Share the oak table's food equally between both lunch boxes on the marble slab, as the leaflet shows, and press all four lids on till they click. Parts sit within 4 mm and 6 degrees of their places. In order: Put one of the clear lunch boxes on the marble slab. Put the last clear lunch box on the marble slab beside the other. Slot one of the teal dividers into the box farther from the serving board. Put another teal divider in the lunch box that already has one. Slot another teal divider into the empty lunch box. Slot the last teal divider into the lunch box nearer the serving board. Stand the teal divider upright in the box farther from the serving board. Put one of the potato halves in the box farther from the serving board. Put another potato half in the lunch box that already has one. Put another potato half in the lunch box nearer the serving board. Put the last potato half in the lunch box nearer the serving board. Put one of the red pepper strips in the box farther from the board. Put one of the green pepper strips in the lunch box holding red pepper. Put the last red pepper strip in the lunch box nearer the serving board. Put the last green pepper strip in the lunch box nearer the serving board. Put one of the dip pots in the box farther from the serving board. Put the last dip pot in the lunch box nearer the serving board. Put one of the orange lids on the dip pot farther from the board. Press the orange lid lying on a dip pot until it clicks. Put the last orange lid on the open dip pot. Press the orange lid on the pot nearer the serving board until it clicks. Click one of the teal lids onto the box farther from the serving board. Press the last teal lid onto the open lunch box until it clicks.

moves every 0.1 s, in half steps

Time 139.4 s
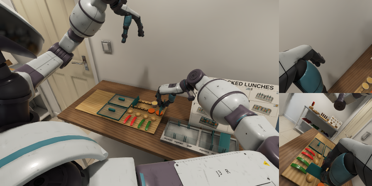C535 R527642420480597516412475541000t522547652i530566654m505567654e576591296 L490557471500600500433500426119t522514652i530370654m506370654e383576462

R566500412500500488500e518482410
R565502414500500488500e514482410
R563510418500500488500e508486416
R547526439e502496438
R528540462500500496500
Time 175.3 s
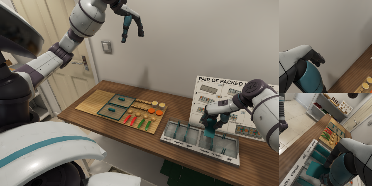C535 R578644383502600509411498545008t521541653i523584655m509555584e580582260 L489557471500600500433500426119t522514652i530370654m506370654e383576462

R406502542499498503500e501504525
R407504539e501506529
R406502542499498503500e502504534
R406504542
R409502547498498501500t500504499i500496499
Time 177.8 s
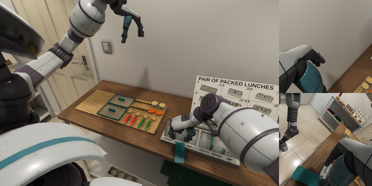C535 R541656371506599512404503528028t521525653i522591655m508555593e579585253 L489558470500600500433500426119t522514652i530370654m506370654e383576462

R503564470499494498500
R502566487
R500546496
R500520500
hold
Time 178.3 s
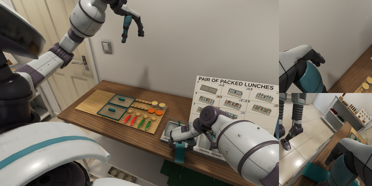C535 R542667369506599512403503526034t521520653i522595655m508555593e577589251 L490557471500600500433500426119t522514652i530370654m506370654e383576462

hold
R498512501
R498524501e500502504
R498528501
R501524502
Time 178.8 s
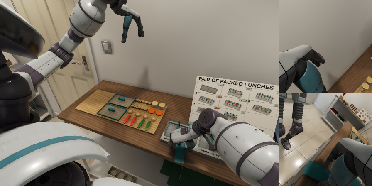C535 R541672369506599512403503526034t521520653i522595655m508555593e577590252 L490557471500600500433500426119t522514652i530370654m506370654e383576462

R500520500
R500516500
hold
hold
hold
Rt500506500i500495500
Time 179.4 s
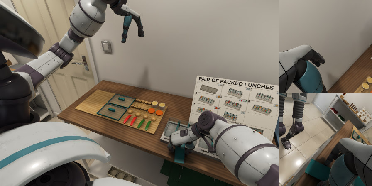C535 R541674369506599512403503526034t521520653i522595655m508555593e577592252 L490557471500600500433500426119t522514652i530370654m506370654e383576462

Rt500507500i500493500
hold
Rt500505500i501493500
Rt500501500i501496499
Rt500505499i501493498m501500497
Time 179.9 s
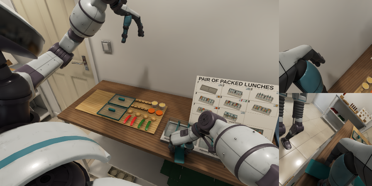C535 R541674369506599512403503526026t521525654i522589655m508555593e577592252 L489557471500600500433500426119t522514652i530370654m506370654e383576462

Rm501499496
Rt500508499i500493499
Rm500500496
Rt501507499m500500496
hold
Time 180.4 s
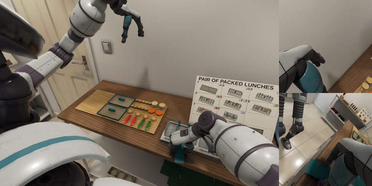C535 R541674369506599512403503526025t521526653i522589655m509554586e577592252 L490557471500600500433500426119t522514652i530370654m506370654e383576462

R500496500m500500496
R500486500
R496480505m500500496
R487482510
R471488517499502503500
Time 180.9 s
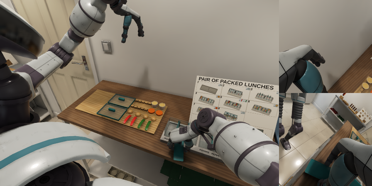C535 R540671370507599512404503526025t522526653i522589655m509554582e577591253 L490557471500600500433500426119t522514652i530370654m506370654e383576462

R453492526498504504500
R440496532498506504500e504504537
R437496535499506505500e502504543
R437496535499504505500e502508543
R436496534499504505500e502512546
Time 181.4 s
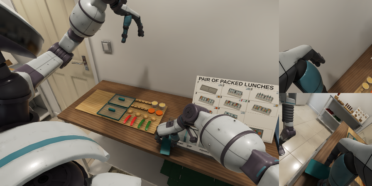C535 R523670379503600509405500531025t522526653i522589655m509554581e578592263 L489557471500600500433500426119t522514652i530370654m506370654e383576462

R436496534499506505500e500512547
R437494535499506505500e499510545
R448496541498506504500e498510550
R469498553499506503500e496510556
R494494564499506503500e497506558
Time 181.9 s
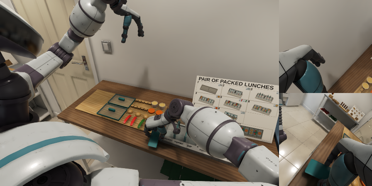C535 R511668390500600507407497536025t522526653i522589655m509554581e578595276 L489557471500600500433500426119t522514652i530370654m506370654e383576462

R512494567499506503500e495504554
R522496564498506501500
R524494560500504500500
R520496544
R516500523500502500500t495504499i501492499m500501499
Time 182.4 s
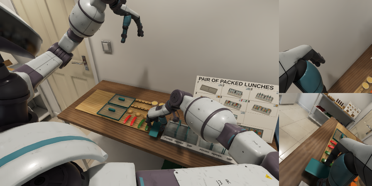C535 R515667405500600506408498540025t523527653i522590655m509554581e576596289 L489557471500600500433500426119t522514652i530370654m506370654e383576462

R509502507501500502500
hold
hold
R493484511498500501500
R481470527498502501500
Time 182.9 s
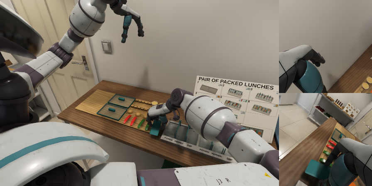C535 R514665407499600506408497540026t521526653i522589655m509555580e576596290 L489557470500600500433500426119t522514652i530370654m506370654e383576462

R475468548498502501500e496482551
R472478559496502500500t501506499
R472488573496502500500
R470492583497502502500
R470498586497502502500e467502590
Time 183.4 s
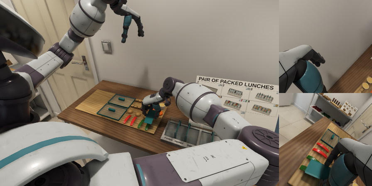C535 R507661424498600502409497542026t521526653i522589655m509555580e572595309 L489557471500600500433500426119t522514652i530370654m506370654e383576462

R469498588497502502500e465498589
R469496588497502502500e462498588
R468498587497502502500
R469498588497502499500
R473498586497504499500
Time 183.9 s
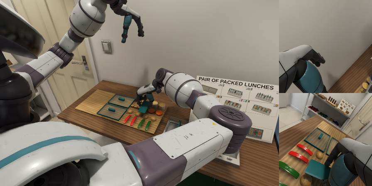C535 R499660448496600497410497543026t521526653i522589655m509555580e561595332 L490557471500600500433500426119t522514652i530370654m506370654e383576462

R477506574498502501500e453500570
R484512559498502501500
R489516548
R492520542498500501500
R495522538498500501500
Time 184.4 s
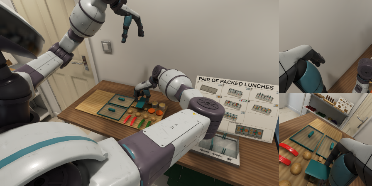C535 R495664462494600494410497544026t521526653i522589655m509555580e550597347 L490557471500600500433500426119t522514652i530370654m506370654e383576462

R494522536498500501500
R496514524
R498506508
R502500499
Rt502507499i501494499
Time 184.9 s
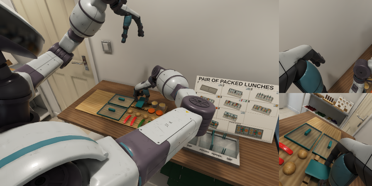C535 R494666466494600494410497544026t521526653i522589655m509555580e545599352 L489557471500600500433500426119t522514652i530370654m506370654e383576462

hold
hold
R497506507496502500500
R493512511492502502500
R492516514490502503500
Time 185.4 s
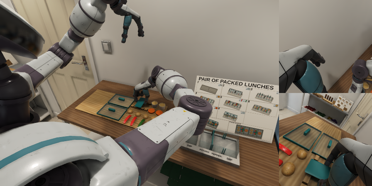C535 R493668467492599490411497545026t522526653i522589655m509555580e543599354 L490557471500600500433500426119t522514652i530370654m506370654e383576462

R494516513492502502500
R498514508
R498512504498500501500t500505499i500495499
Rt500502500i500498500
R500502500t500499500i500501500
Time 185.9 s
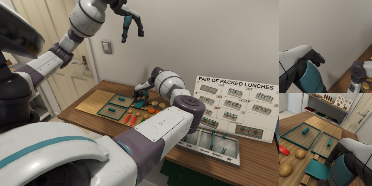C535 R492671468491599487411498546026t522525653i522589655m509555580e538601358 L490557471500600500433500426119t522514652i530370654m506370654e383576462

hold
Rt500499500i500501500
Rt500499500i500501500
Rt500497500i500503500
Rt500495500i499506500m500499504
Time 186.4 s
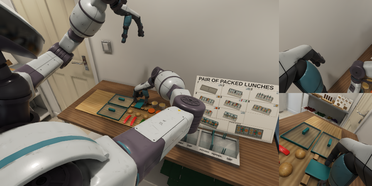C535 R493671468491599487411498546030t522523653i522592655m509555580e538601357 L490557471500600500433500426119t522514652i530370654m506370654e383576462

Rm500500507
Rt500498500i500503500m500499509
Rm500500507
Rm499500505
R500496500i500501500m499500503
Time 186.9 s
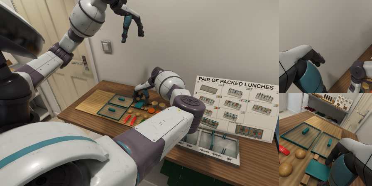C535 R493671468491599487411498546035t522520653i522596655m509554591e538601357 L490557471500600500433500426119t522514652i530370654m506370654e383576462

R500478500t500496500i500504499e508480498
R500456500m500500501
R502444499i500503500
R499452498
R500470500m500500501
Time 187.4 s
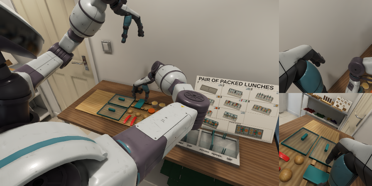C535 R493660468491599487411498546041t522516653i522600655m508554592e541596357 L489557471500600500433500426119t522514652i530370654m506370654e383576462

hold
hold
hold
R503500501493524504500t500498500i500502500
R506498499486546511500t500495500i500505500e528498474
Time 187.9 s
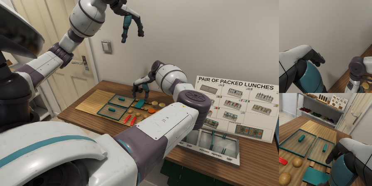C535 R493659468488598485417498556042t522515653i522601655m508554593e542595356 L489557471500600500433500426119t522514652i530370654m506370654e383576462

R511500496483554515500t500491500i500509500
R511500496484556516500t500489500i500510500
R510502494485556518500t500488500i500511500
R509502495488556519500t500489500i500511500e541500452
R510502494491556520500t500489500i500511500e542496449
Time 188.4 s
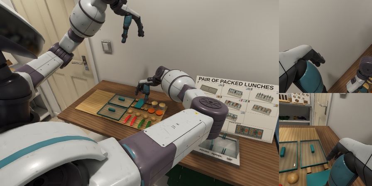C535 R494659467467593483450498587064t522501653i521616655m508554593e552595346 L490557471500600500433500426119t522514652i530370654m506370654e383576462

R509502492492556521500t500491500i500509499e541496448
R508504490494556522500e540496446
R508506490497554523500e539488449
R508506490499552522500e536476455
R507506491501550521500e529450471
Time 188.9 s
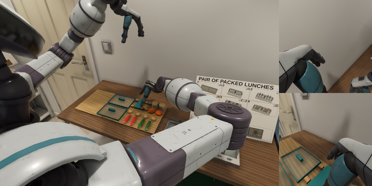C535 R496660466444583503503499600075t522492653i522620656m508554593e562592333 L490557471500600500433500426119t522514652i530370654m506370654e383576462

R505504492501542518500e521436485
R503504493502534515500e514452489
R500510493503530512500e510500482
R501508495503528512500e510550466
R503514493503530512500e503598451
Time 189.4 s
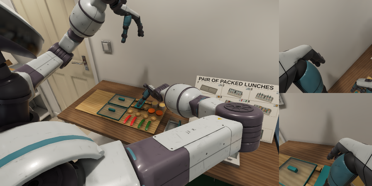C535 R496661465437575522532499595075t522492653i522620656m508554593e566587327 L489557471500600500433500426119t522514652i530370654m506370654e383576462

R503528493504532511500e495628445
R505524497505526509500e490602457
hold
hold
hold
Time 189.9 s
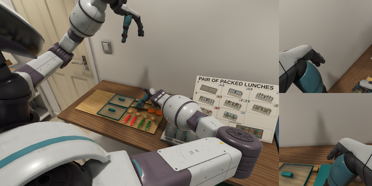C535 R497665465438571533545499589075t522492653i522620656m508554593e565605320 L489557471500600500433500426119t522514652i530370654m506370654e383576462

R500504500
hold
hold
R502500499
hold
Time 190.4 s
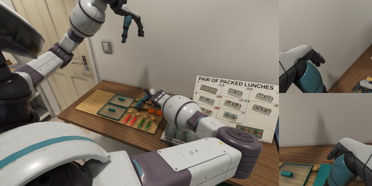C535 R497665465438571533545499589075t522492653i522620656m508554593e565606319 L490557471500600500433500426119t522514652i530370654m506370654e383576462

hold
R501512502
R505522504
R504526502
R501522502
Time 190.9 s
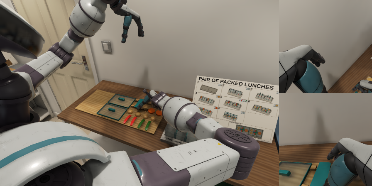C535 R497669465438571533545499589075t522492653i522620656m508554593e564607320 L490557471500600500433500426119t522514652i530370654m506370654e383576462

R500520500
R500516500
R500510500
hold
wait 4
R498500501
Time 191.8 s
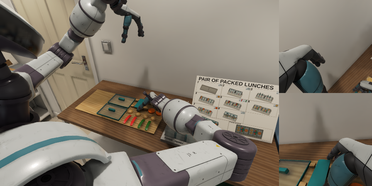C535 R497672465438571533545499589075t522492653i522620656m508554593e563610320 L490557471500600500433500426119t522514652i530370654m506370654e383576462

hold
hold
hold
Rt500503500i500501499
Rt500505500i500499499
Ri500500499
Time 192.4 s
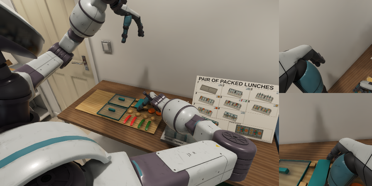C535 R497672466438571533545499589071t522494653i522617656m508554593e563610320 L490557471500600500433500426119t522514652i530370654m506370654e383576462

Rt499500500i500506499
Rt500504501i500503499m500500498
Rt500506502i500501500m500499496
Rt500506501i500498500
Rm500500496
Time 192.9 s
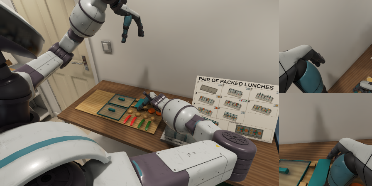C535 R497672466438571533545499589069t522497654i522619656m508553590e563610320 L490557471500600500433500426119t522514652i530370654m506370654e383576462

Rt500503500m501500496
Ri500497500m501500496
Rt500503500m500500496
R499496498i500496501m500500496
R499488498t500504501
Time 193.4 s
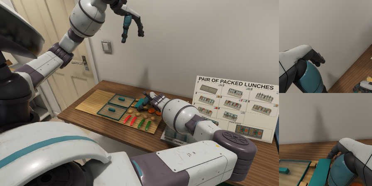C535 R497671465438571533545499589068t522498654i522618656m509554583e563610320 L490557471500600500433500426119t522514652i530370654m506370654e383576462

R500482500497500495500i500495501m500501497
R498478501492500484500
R495478503487500475500i500496500e501456529
R491480505484500470500t500505500e497446542
R491480505484500465500e494442548
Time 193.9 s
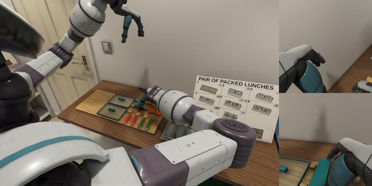C535 R497667466452584526545498589068t522497654i522618655m509555581e563602325 L490557471500600500433500426119t522514652i530370654m506370654e383576462

R492480502483500464500e489442551
R492480502481500465500e484440554
R493478504482500466500e480438556
R493484504486500473500t499505501i500495501
R497492502493500485500
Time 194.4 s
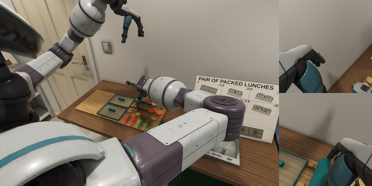C535 R496662466477596515545497589068t521498653i522618655m509555581e559588338 L489557471500600500433500426119t522514652i530370654m506370654e383576462

R500498500497500495500
hold
hold
R497492502493500485500
R495488503486500473500
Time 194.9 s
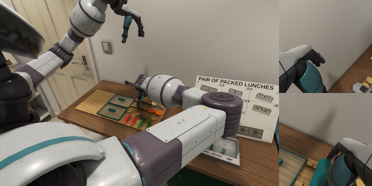C535 R496662466484598511545497589068t521498654i522618655m509555581e558586340 L490557470500600500433500426119t522514652i530370654m506370654e383576462

R491484505483500468500
R492488502482500466500e463450555
R493486504484500465500e456448559
R495486503483498464500e452452557
R495486503481500465500t501505501e450458556
